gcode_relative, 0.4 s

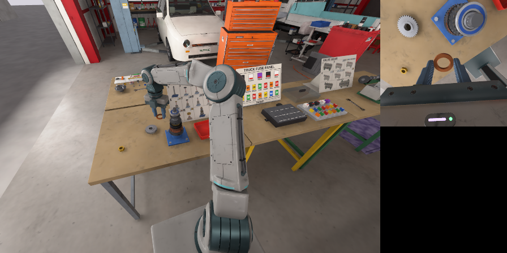R 622 82 230, 0 0 -100, -61 -79 0, 40. Camera 1 123 723, 68 -23 -69, -33 -95 0

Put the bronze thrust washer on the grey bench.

G91 G1 X-21.5 Y76.7 Z-47.7 A0.0 B0.0 C5.7 S31.2
